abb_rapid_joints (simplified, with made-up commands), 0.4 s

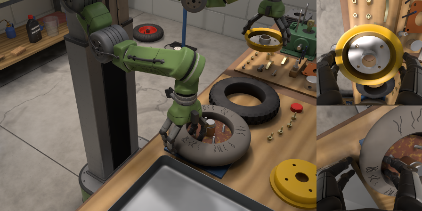R joints 9 -28 59 74 131 134 54, 421 -248 886, 0 2 -100, 38 92 2, 71, tips 19 -47 146, 18 40 146, -18 46 147, -18 -46 147. L joints 25 -19 65 72 75 -165 -131, 421 355 972, 0 0 -100, 100 -1 0, 126, tips 18 82 141, 18 -83 141, -18 -83 141, -18 82 141. Torso joints 776. Base. Camera 770 -876 1566, -45 65 -61, 82 57 0
T_ROB_R: MoveAbsJ [9.1,-27.6,59.1,74.3,131.3,134.1,54.0], v10, fine, tool0;
T_ROB_R: g_MoveTo 70.9;
T_ROB_R: Set_thumb [18.5,-46.7,146.5];
T_ROB_R: Set_index [18.4,40.2,146.3];
T_ROB_R: Set_middle [-18.4,46.0,146.7];
T_ROB_R: Set_ring [-18.4,-46.0,146.8];
T_ROB_L: MoveAbsJ [24.7,-19.3,65.1,72.3,74.6,-164.6,-130.6], v10, fine, tool0;
T_ROB_L: g_MoveTo 126.1;
T_ROB_L: Set_thumb [18.4,82.4,141.1];
T_ROB_L: Set_index [18.4,-83.1,140.8];
T_ROB_L: Set_middle [-18.4,-82.7,141.2];
T_ROB_L: Set_ring [-18.4,82.4,141.3];
Set_torso [775.7];
Set_base [0.0,0.0,0.0];

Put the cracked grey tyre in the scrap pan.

T_ROB_R: MoveAbsJ [8.2,-27.5,58.4,74.3,130.8,133.3,55.1], v20, fine, tool0;
T_ROB_R: g_MoveTo 61.7;
T_ROB_R: Set_thumb [18.5,-41.7,146.5];
T_ROB_R: Set_index [18.4,35.2,146.2];
T_ROB_R: Set_middle [-18.4,41.0,146.7];
T_ROB_R: Set_ring [-18.4,-41.0,146.8];
T_ROB_L: MoveAbsJ [24.6,-19.3,65.8,71.7,74.9,-164.9,-130.3], v10, fine, tool0;
T_ROB_L: Set_thumb [15.4,51.4,149.1];
T_ROB_L: Set_index [21.4,-41.1,149.9];
T_ROB_L: Set_middle [-15.4,-32.7,150.3];
T_ROB_L: Set_ring [-15.4,33.4,150.3];
Set_base [0.0,0.1,0.0];
